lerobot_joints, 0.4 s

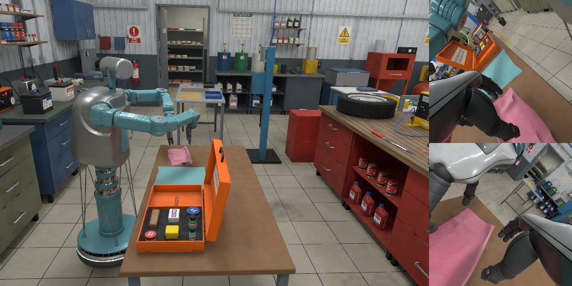R joints 89 7 -81 63 104 -65 -47, 534 67 917, -1 1 -100, -11 99 1, 70, tips 15 4 125, 21 89 126, 4 89 125. L joints 96 44 -95 123 79 -47 -5, 415 54 917, 12 0 -99, -10 99 -2, 71, tips 15 -4 125, 21 -90 125, 4 -89 125. Torso joints 259. Base. Camera 592 -1813 1580, 5 94 -34, 100 -5 3
{"right_j1.pos": 89.3, "right_j2.pos": 7.0, "right_j3.pos": -81.1, "right_j4.pos": 63.0, "right_j5.pos": 103.8, "right_j6.pos": -64.7, "right_j7.pos": -46.6, "right_grip.pos": 73, "right_thumb_x.pos": 15.3, "right_thumb_y.pos": 4.1, "right_thumb_z.pos": 124.7, "right_index_x.pos": 21.0, "right_index_y.pos": 89.2, "right_index_z.pos": 125.5, "right_middle_x.pos": 4.1, "right_middle_y.pos": 89.0, "right_middle_z.pos": 125.3, "left_j1.pos": 95.5, "left_j2.pos": 43.6, "left_j3.pos": -95.0, "left_j4.pos": 122.9, "left_j5.pos": 79.2, "left_j6.pos": -46.7, "left_j7.pos": -5.0, "left_grip.pos": 74, "left_thumb_x.pos": 15.1, "left_thumb_y.pos": -3.7, "left_thumb_z.pos": 124.6, "left_index_x.pos": 20.8, "left_index_y.pos": -89.9, "left_index_z.pos": 125.5, "left_middle_x.pos": 4.0, "left_middle_y.pos": -89.2, "left_middle_z.pos": 125.2, "t1.pos": 259.0, "forward.pos": 0.0, "left.pos": 0.0, "turn_left.pos": 0.0}

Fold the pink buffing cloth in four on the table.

{"right_j1.pos": 88.9, "right_j2.pos": 7.1, "right_j3.pos": -81.2, "right_j4.pos": 63.6, "right_j5.pos": 103.5, "right_j6.pos": -64.2, "right_j7.pos": -46.5, "right_grip.pos": 73, "right_thumb_x.pos": 15.4, "right_thumb_y.pos": 4.5, "right_thumb_z.pos": 124.7, "right_index_x.pos": 20.9, "right_index_y.pos": 89.1, "right_index_z.pos": 125.5, "right_middle_x.pos": 4.2, "right_middle_y.pos": 89.0, "right_middle_z.pos": 125.3, "left_j1.pos": 93.8, "left_j2.pos": 43.8, "left_j3.pos": -95.7, "left_j4.pos": 122.7, "left_j5.pos": 77.0, "left_j6.pos": -45.6, "left_j7.pos": -4.7, "left_grip.pos": 74, "left_thumb_x.pos": 15.4, "left_thumb_y.pos": -3.8, "left_thumb_z.pos": 124.6, "left_index_x.pos": 21.5, "left_index_y.pos": -90.6, "left_index_z.pos": 125.3, "left_middle_x.pos": 4.1, "left_middle_y.pos": -88.7, "left_middle_z.pos": 125.2, "t1.pos": 259.0, "forward.pos": 0.2, "left.pos": 0.0, "turn_left.pos": 0.0}
